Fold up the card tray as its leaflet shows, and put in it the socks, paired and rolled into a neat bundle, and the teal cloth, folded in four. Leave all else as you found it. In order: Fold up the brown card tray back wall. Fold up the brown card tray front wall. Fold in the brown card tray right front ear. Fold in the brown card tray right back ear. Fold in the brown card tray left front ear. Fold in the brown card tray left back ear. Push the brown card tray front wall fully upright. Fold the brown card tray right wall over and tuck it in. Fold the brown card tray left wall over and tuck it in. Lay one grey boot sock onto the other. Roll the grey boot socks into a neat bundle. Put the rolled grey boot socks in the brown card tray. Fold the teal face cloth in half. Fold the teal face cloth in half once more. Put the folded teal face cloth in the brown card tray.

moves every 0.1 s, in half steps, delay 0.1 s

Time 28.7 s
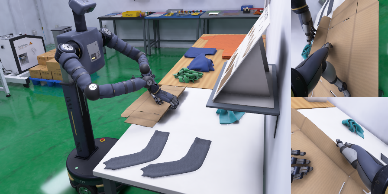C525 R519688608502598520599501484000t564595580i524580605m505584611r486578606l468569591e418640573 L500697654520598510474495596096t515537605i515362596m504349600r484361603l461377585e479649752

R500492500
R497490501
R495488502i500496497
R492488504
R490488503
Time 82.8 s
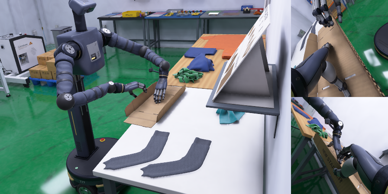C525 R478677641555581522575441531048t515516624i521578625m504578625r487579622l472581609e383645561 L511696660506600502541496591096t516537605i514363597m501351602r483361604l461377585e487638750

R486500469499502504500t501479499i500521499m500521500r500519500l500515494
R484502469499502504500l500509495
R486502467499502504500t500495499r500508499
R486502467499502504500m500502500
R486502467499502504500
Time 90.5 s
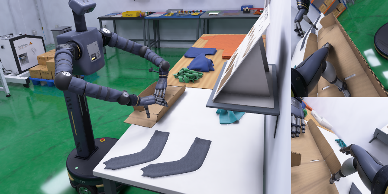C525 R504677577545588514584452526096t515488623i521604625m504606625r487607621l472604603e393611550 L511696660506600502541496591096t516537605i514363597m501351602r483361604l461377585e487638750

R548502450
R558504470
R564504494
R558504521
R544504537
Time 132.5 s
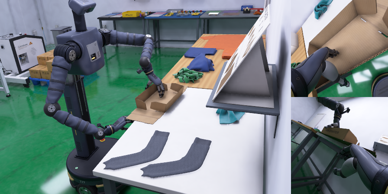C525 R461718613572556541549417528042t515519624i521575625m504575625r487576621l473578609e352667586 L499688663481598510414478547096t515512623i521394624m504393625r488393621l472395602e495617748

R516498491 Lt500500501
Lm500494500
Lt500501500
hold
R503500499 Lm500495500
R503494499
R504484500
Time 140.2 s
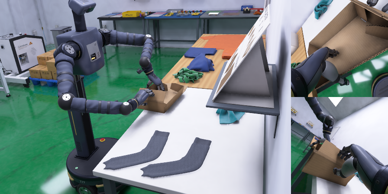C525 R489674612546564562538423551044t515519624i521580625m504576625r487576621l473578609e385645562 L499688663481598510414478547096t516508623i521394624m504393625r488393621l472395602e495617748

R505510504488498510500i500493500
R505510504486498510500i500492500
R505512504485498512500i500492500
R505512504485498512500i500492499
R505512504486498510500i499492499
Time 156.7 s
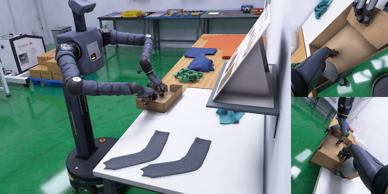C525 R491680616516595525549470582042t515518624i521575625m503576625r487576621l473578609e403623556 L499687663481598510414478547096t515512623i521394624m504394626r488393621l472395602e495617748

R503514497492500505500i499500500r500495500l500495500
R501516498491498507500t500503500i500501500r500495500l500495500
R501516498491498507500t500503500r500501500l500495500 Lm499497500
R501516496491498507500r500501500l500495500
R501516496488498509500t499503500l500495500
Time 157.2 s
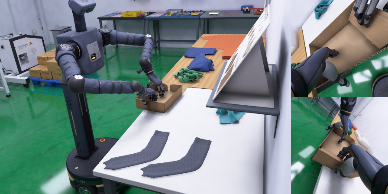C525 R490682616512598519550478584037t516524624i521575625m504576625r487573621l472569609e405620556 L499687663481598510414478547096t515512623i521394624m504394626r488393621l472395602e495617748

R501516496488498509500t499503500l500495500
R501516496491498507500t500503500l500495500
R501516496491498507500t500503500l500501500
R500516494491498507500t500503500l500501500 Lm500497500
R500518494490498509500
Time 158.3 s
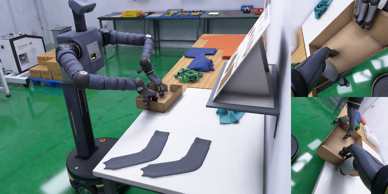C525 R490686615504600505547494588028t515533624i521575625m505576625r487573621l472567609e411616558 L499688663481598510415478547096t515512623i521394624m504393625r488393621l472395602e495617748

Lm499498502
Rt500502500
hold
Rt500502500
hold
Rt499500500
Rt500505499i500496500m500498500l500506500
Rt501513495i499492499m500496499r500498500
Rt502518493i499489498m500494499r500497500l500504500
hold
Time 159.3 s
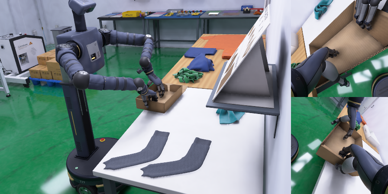C525 R490686614504600505547494588021t515538623i521573625m504574625r487573621l472572609e411616558 L499687663481598510414478547096t515512623i521394624m504394626r488393621l472395602e495617748

Ri500490498m500495499r500496499l500499500 Lm500497500
hold
Lm500496500
Rl500499500
hold
hold
hold
Lm500497501
hold
hold
hold
hold
hold
Lm500496501
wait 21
Rt502513495
hold
hold
Lm501495501
hold
hold
hold
hold
hold
Lm500495500
hold
hold
hold
hold
hold
hold
Lm500495500
hold
hold
hold
hold
hold
hold
hold
Rt503517494i500488497m500495498r501496499l500499500
R503504499t504525489i499484496m500492498r501495499
Rt504527487i499483495m500492497
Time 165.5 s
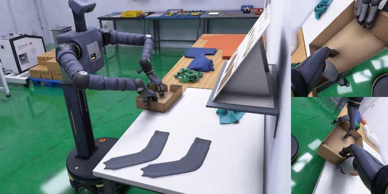C525 R490686614503600505548494588017t515539623i521571625m504571624r488570621l472570609e411616558 L499688663481598510414478547096t515512623i521394624m504393625r488393621l472395602e495617748

Ri499483495l500499500 Lm499496500
R501504498m500492497r500495499
hold
R501504496i500482495
Lm500496501
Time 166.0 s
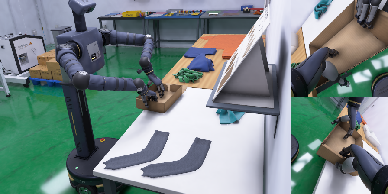C525 R489686614503600505547494588017t515540623i521571625m504571624r487570621l473569609e411616558 L499688663481598510415478547096t515512623i521394624m504393625r488393621l472395602e495617748

hold
hold
R501502496504500500500
R500502496510500497500
R500502496513500494500
R500502496513502494500 Lm499495501
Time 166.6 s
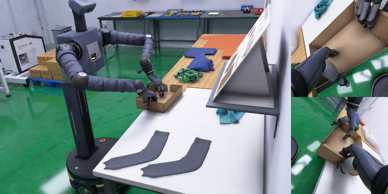C525 R489686614506599511547488587016t515540622i521571625m504571624r487571621l473569609e409619557 L499688663481598510414478547096t515512623i521394624m504394625r488393621l472395602e495617748

R500500496513502494500
R501500496514500492500t504524489r501493498
R501500496514500492500
R503498497511500493500m500492498l500498500
R503498499508500496500
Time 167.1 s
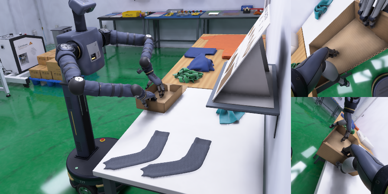C525 R489687613512597521546476585011t516543622i521569625m504569624r488569621l472570610e404623557 L499687663481598510414478547096t515512623i521394624m504394625r488393621l472395602e495617748

Ri499484495l500497499
hold
hold
Rt504522490i499485495m500494498r500495499l500497500 Lm500494500
hold
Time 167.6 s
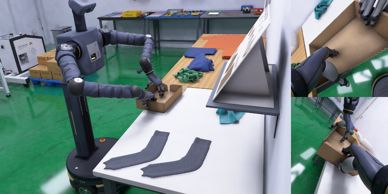C525 R489687613512597523546475585009t515543622i521567625m504568624r488568621l472568609e404624557 L499687663481598510414478547096t515512623i521394624m504394625r488393621l472395602e495617748

Ri500485495
Rt504523489r500495499
Ri500485495m500495498l501497500 Lm501494500
hold
Rr500495498
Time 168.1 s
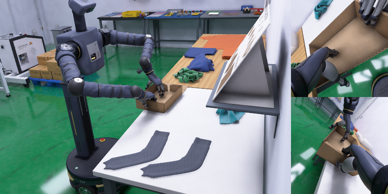C525 R489686613512597522546475585006t516544622i521564624m504565623r487566621l473567609e404624557 L499687663481598511414478547096t515512623i521394624m504394625r488393621l472395602e495617748

Rt503523489l500497499
hold
hold
Rm500496499
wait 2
Rt503523489
hold
Rm501496498
hold
Rm500495498
hold
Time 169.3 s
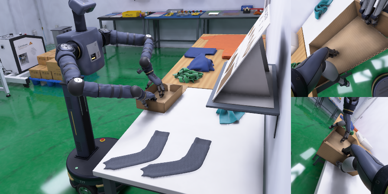C525 R489686613512597523546474585004t515544622i521563624m504564623r488564620l473566609e404624557 L499688663481598511414478547096t515512623i521394624m504393625r488393621l472395602e495617748

hold
hold
Rr501497499
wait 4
Rm501495498
hold
R504498501503502497500
R503498499506502496500 Lm501495501
R503498499508500495500
R503498499508500495500t503522490
R501498496508502496500l501497500
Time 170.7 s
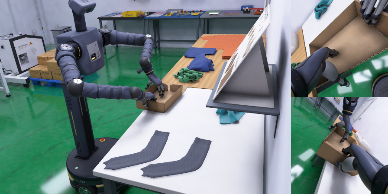C525 R489686613514596526545471584004t516544622i521563624m504564623r488565620l473567609e402626557 L499687663481598510414478547096t515512623i521394624m504394626r488393621l472395602e495617748

R501498496508502496500
R501498496508502495500m500494497r500497499
R500498494508502495500 Lm500494500
R500498496508502496500
hold
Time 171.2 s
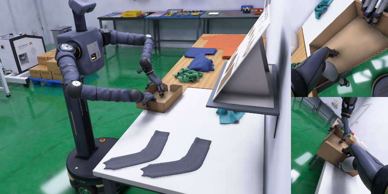C525 R489686613517593531544464583005t516544623i521563624m504564623r488565620l473568609e400628557 L499687663481598510414479547096t515512623i521394624m505394626r488393621l472395602e495617748

R503496497
hold
hold
Lm499495499
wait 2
R503498497497504501500
R503500499492504504500 Lm499495501
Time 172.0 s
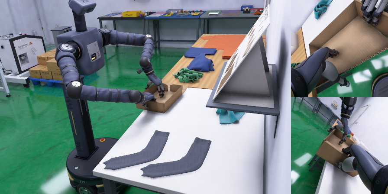C525 R489686613517593532544464582005t516544623i521564624m504564623r488565620l473569609e401628557 L499688663481598510414478547096t515512623i521394624m504393624r488393621l472395602e495617748

R503502499490502505500
R504504500490502505500
R504506500489502507500
R504508501489502507500 Lm500496501
R504510501489502507500m500492497l500496499
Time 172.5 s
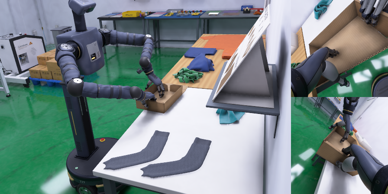C525 R489686613513597523545474585004t516545622i522564624m504564623r488565620l473567609e403624557 L499688663481598511415478547096t515512623i521394624m504392625r488393621l472395602e495617748

R504512501489502507500 Lm500497501
R504514501488500509500
R504518501488500509500
R504520501486502508500 Lm500498501
R504520501488502509500
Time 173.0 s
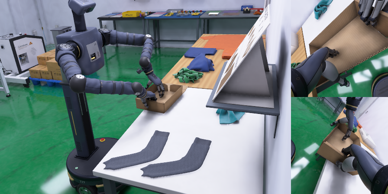C525 R489687613507599511547487587004t516545623i521563624m504564623r488564620l473565609e408619557 L499687663481598510414478547096t515512623i521394624m504392625r488393621l472395602e495617748

R504522500493500508500
R503522499496500505500 Lm500499501
hold
Lm500500501
Lm500500502
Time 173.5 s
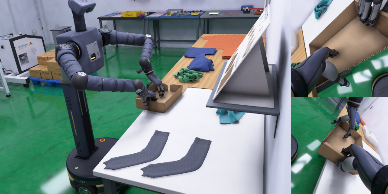C525 R489687613505600507547492588004t516545623i522563624m504563623r488564620l473564608e410617558 L499688663481598510414478547096t515512623i521394624m504392625r488393621l472395602e495617748

hold
Lm499501502
hold
hold
hold
Lm500501501
hold
Lm500502501
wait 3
Lm500502501
Rt502522489i499489496m500492496r500499500
Lm500503501
hold
L498520506
R503520499 L498510506m499503502
R503518499 L498498506
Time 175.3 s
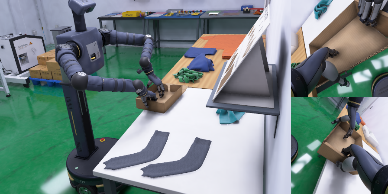C525 R489687613505600507547492588004t516545623i521563624m504563622r488564620l473564608e410617558 L499688663481598511414478547096t515512623i521394624m504393624r488393621l472395602e495617748

R503516499 L499476504m499505502
R503514499 L501454503
R501512498 L500440500499502497500m500500499e505466510
R499508497 L497442501495506492500m501498499e503464516
R499506497 L495446502491510488500e499472521
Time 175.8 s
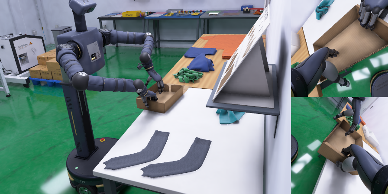C525 R489686613504600507547492588004t516545622i521564624m504564622r488564620l473564608e410617558 L498677664480597511415477548096t515512623i521394624m503396626r488393621l472395602e496610751

R500504500 L492448504490512486500
R500502500 L490456503492510486500
L490468503493508489500
R498502499 L495482502496506492500
L499494502499502497500
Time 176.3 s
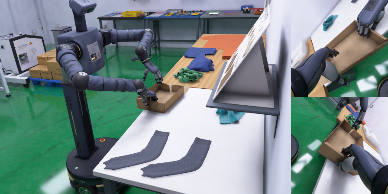C525 R489686613503600506548493588004t516545622i521564624m504564622r488564620l473564608e410617558 L497666664492599505418490556096t515512623i521394624m504394626r488393621l472395602e495607755

L500500500
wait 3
R500500500
R497500501 L497500501
hold
Ri500487496r500498500l500500501
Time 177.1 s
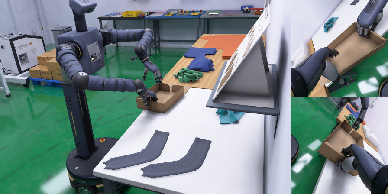C525 R489686613503600506548493588004t516545622i521564624m504564622r488564620l473564608e410617557 L497666664493600505418491557096t515512623i521394624m504394626r488393621l472395602e495607756

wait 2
Rm501491496r500498500l500501500
R501500498 L499500502498502499500t500489502i500504502m500504500r500506500l500502501
R498500493500498500500 L497500509495506496500t500482502i500511502m500511500r500513500l501507504
R498500489r500497499 L494500517493510491500t500484501i500511501m500511500r500512500
R496500482500496500500 L491500524488514487500t500489500i500508499m500511500r500512500l500505503
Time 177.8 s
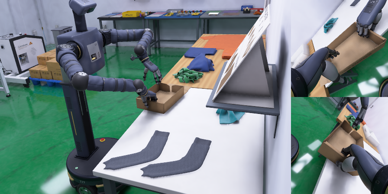C525 R489686612503600506547493588004t516545623i522564624m504563622r487563621l473565609e409617557 L496665666495600503420494559081t515499625i521403627m504402626r488403621l472399604e494607760

R496500475500494500500 L486502531485520484500t500489500i500504498m500512500r500512500l500507503
R495500473500494500500 L486502533483522483500t500488500i500507499m500512500r500512500l500510504
R496500471500494500500 L484500532481522482500t500493500i500512500m500512500r500512500l500509503
R496500471500492500500 L482502532481522482500t500496500i500512500m500506500r500505500l500511501
R497500473500492500500 L480502531481522482500i500510500m500505500r500504500l500511500
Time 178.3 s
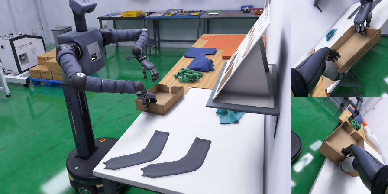C525 R488686606503600506543493590004t516545623i522564624m504563622r487562620l473565609e407618556 L494665672508599489431513571052t515484625i521415625m504418626r488420621l472411609e487610775

R497500473500494500500 L481502529481520482500t500498500i500505500m500504500r500502500l500503499
R497500473500494500500 L481504529481520482500t500497500m500502500l500503500
R495500473500494500500 L481512529478520485500t501485497i500507499m500505499
R495500473500494500500t500522489l500499500 L480520527477520487500t500496499i500503499m500502499
R497500473500494500500 L480526527477518487500t499504500i500499500m499500500
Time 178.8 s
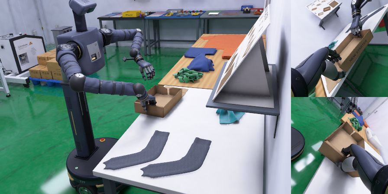C525 R487686599503600507537493593004t517545623i522564624m504563622r487562620l473565609e406618556 L489666679520593468450537578038t516478624i521426625m504425625r488424622l472421609e473612793

R497500473500494500500 L480530525476518489500
R498500478500494500500 L482532521480516491500
R498500482 L483530517486512493500
R497500486500496500500 L484528513486510493500
R497500484 L484528513486512493500e470524512
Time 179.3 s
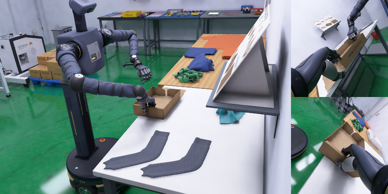C525 R486686592502600507532493594004t517545623i522564624m504563622r487562620l473564609e406618556 L483674685522582448466557575042t515482624i521425625m503425625r488424622l472422609e459616802

R499500485500496500500 L486528514488512493500e473524509
R498500489 L487524512491508495500
R500500496 L492512504494504498500
L496502499498502499500
hold
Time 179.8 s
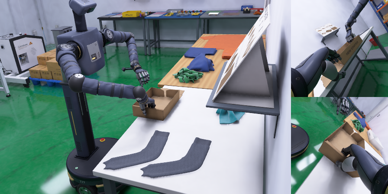C525 R486686589502600507530493595004t517545623i522564624m504563622r487562620l473564609e406619556 L481680688521577440474564572042t515482624i521425625m503425625r488424622l472422609e456620803

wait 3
R500498500
hold
hold
Rt499519491i499488497m500493497l500501500
Rt499508497i499495499m500497499r500499500
Rt500499500i500501500m500501500r500501500
Rt500498500i501502500m500502500r500502500l500501500
Rt500497500i501503500m500503500r500503500l500503500
